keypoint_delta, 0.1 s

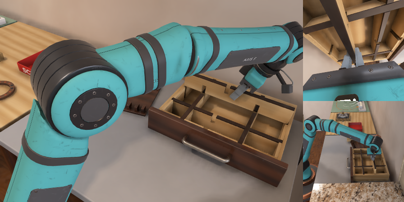R 282 485 668, -36 90 23, -53 0 -85, 12. Camera 588, 2 62 79, 100 -4 0

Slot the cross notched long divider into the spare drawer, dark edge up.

R500506499494499491507499511
